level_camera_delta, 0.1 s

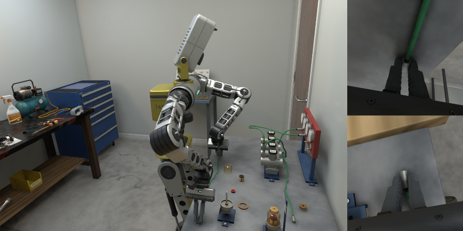R 47 708 783, -17 87 -47, -95 0 32, 11. L 225 708 1306, 16 87 47, -95 0 32, 11. Base. Camera 725, -2 32 95, 100 7 0

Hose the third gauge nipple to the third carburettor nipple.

R502475501502500507489 L500474499500500500489
